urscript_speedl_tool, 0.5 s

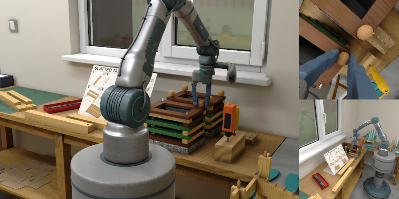R 244 464 1614, -1 100 0, 98 0 -21, 29. Base. Camera 647, 0 27 96, 100 0 0

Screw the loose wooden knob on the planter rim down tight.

speedl(in_tool([-0.001, 0.000, 0.000, 0.00, 0.00, 0.01]), a=5)
rq_move(134)
set_base([0.000, 0.000, 0.000])
